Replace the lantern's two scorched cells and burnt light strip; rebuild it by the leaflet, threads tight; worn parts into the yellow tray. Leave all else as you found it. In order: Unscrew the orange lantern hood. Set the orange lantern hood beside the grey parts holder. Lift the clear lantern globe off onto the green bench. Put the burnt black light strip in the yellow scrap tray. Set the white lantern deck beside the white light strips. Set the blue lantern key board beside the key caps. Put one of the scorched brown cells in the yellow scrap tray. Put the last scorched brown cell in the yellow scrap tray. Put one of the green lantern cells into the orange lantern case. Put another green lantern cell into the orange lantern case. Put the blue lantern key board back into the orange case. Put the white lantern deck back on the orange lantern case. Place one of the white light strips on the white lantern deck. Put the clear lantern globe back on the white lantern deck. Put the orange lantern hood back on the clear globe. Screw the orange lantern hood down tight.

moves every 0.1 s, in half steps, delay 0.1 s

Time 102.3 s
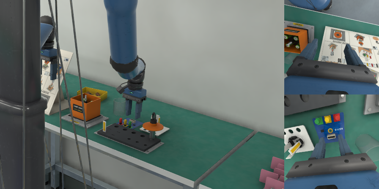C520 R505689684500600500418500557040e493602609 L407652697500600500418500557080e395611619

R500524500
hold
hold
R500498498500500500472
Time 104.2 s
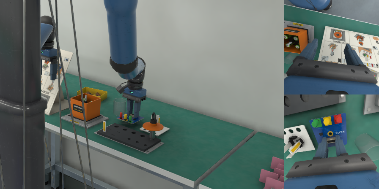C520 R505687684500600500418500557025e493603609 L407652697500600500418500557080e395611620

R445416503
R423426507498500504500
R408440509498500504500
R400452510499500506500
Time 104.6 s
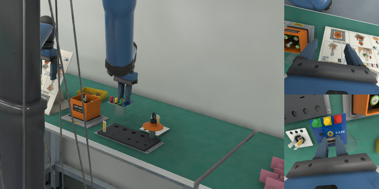C520 R492667685498600500418499557025e489604605 L407652696500600500418500557080e395611620

R394470509
R392484509500500504500
R396492508498500504500
R404496509499500506500
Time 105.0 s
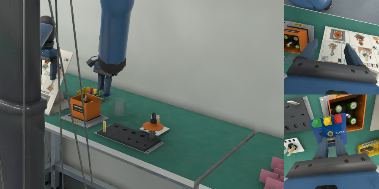C520 R468662687496600499418497557025e482603608 L407652697500600500418500557080e395611620

R431510506
R459520503
R482514502
hold
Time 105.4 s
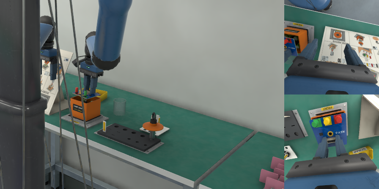C520 R455664689494600499418495557025e477601611 L407652697500600500418500557080e395611619

hold
R500500498
hold
R500502498498498500500
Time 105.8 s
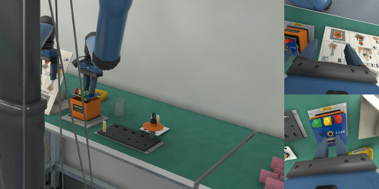C520 R455664689493600499418495557025e477601611 L407652696500600500418500557080e395611619

R500504498498498502500
R500506500
R500508500
R500510500
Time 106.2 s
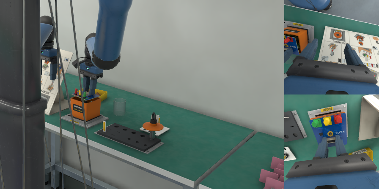C520 R455666688493600498418495557025e477601612 L407652697500600500418500557080e395611619

R500510500
R500508500
R500508500
R500506500
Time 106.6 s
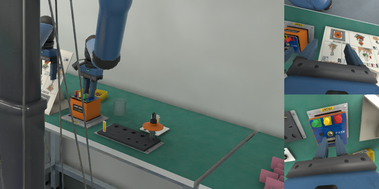C520 R455668688493600498418495557025e477601612 L407652697500600500418500557080e395611619

R502502500
R504502500500500496500
R502504500501500494500
R500506498501500492500
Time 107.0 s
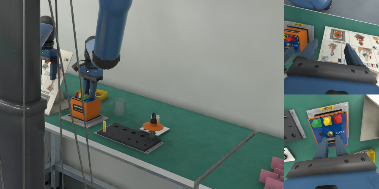C520 R455669689494600499418496557025e477601612 L407652697500600500418500557080e395611619

R500506498501500492500
R500508500
R500510500500498498500
R500510498500500498500
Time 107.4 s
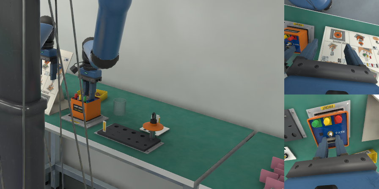C520 R455670689499600499418499557025e476600612 L407652697500600500418500557080e395611619

R500510498500500498515
hold
hold
hold
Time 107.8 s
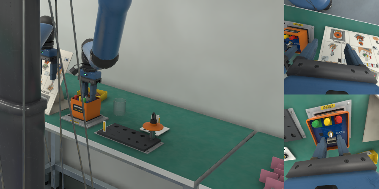C520 R455672688500600499417500556039e475600613 L407652696500600500418500557080e395611619

hold
hold
R502472498
R509448495500500500520
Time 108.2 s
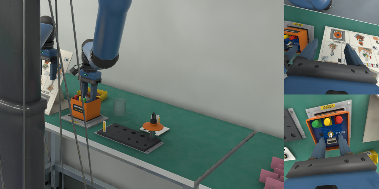C520 R455672689500600499417500556040e475600613 L407652697500600500418500557080e395611619

R532450486
R559466475
R585486464
R600502460
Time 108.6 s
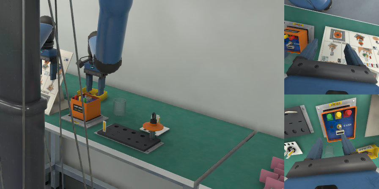C520 R464662685499600499417500556060e479603608 L407652697500600500418500557080e395611620

R603512462
R605518466500502498500
R604524470
R604528472
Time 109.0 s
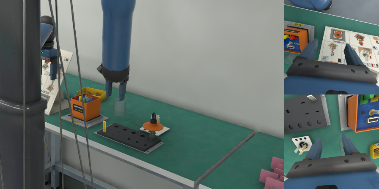C520 R484664677499600500418500557060e486607598 L407652696500600500418500557080e395611620

R606530476
R606530476
R606528476
R602528476
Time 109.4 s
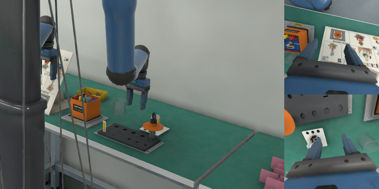C520 R507671672500600500418500557060e491608594 L407652697500600500418500557080e395611619

R585524480502500498500
R564518486
R535508492
R512502497
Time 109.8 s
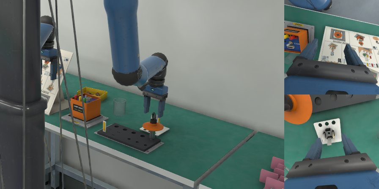C520 R527677667500600500418499557060e496608593 L407652696500600500418500557080e395611619

hold
hold
hold
hold
R504508497500502500500
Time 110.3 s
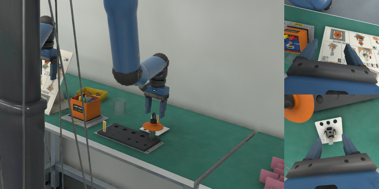C520 R528677667500600500418500557060e497608593 L407652697500600500418500557080e395611619

R507520495
R504538497
R502552500
R500554500498500500500
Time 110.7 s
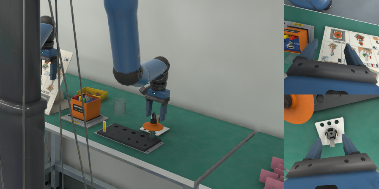C520 R529681666500600500418500558060e497608594 L407652696500600500418500557080e395611619

R500544500
R500524500
hold
hold
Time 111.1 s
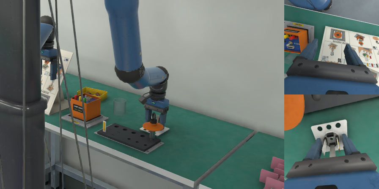C520 R529690666500600499418501558060e498607597 L407652697500600500418500557080e395611619

R500500500502500500468
R500500500
hold
hold
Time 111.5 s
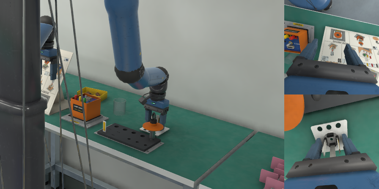C520 R529691666500600500418500558060e498607596 L407652696500600500418500557080e395611619

hold
hold
hold
hold
R500472500
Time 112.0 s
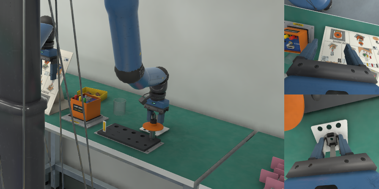C520 R529691666500600500418500558041e498607596 L407652697500600500418500557080e395611619

R498444500
R492428501
R479424506
R454436511
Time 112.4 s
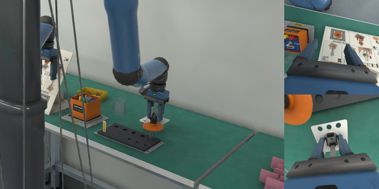C520 R528681666500600501418500558041e497608593 L407652697500600500418500557080e395611620

R429452518
R415462522
R407464523
R405464521
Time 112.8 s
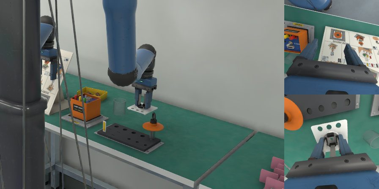C520 R514669670501600500418500558041e493609592 L407652696500600500418500557080e395611619

R405466521
R405468523
R404470525
R402476525500498502500
